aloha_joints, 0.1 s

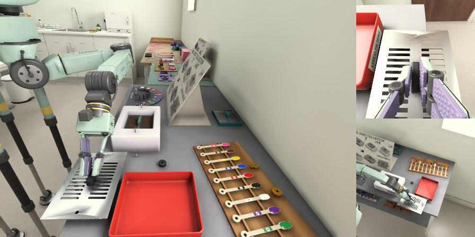R joints -47 96 89 132 88 42 -5, 589 -287 60, 10 -70 -71, -99 -15 0, 11. Torso joints 594. Base. Camera 830 -598 415, -6 86 -50, 99 10 5
[-0.824, 1.671, 1.548, 2.303, 1.539, 0.738, -0.081, 0.10, 0.594, 0.000, 0.000, 0.000]

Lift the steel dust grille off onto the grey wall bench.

[-0.824, 1.650, 1.598, 2.306, 1.591, 0.716, -0.086, 0.00, 0.595, 0.000, 0.000, 0.000]
